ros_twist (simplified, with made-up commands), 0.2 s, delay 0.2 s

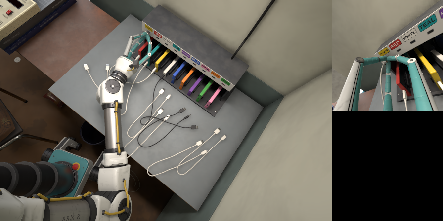R 678 -261 147, 99 -10 -4, -8 -38 -92, 1, tips 0 -8 198, 3 1 197, -8 7 199. Base. Camera 180 -464 841, 32 3 -95, 33 -94 8

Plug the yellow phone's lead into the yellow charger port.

twist: {linear: {x: 0.001, y: -0.007, z: 0.003}, angular: {x: 0.00, y: 0.03, z: 0.16}}
gripper: {position: 0.000}
thumb: {thumb_x: 0.000, thumb_y: 0.006, thumb_z: -0.005}
index: {index_x: -0.005, index_y: -0.005, index_z: 0.000}
middle: {middle_x: 0.010, middle_y: -0.006, middle_z: -0.005}
cmd_vel: {linear: {x: 0.000, y: 0.000}, angular: {z: 0.00}}
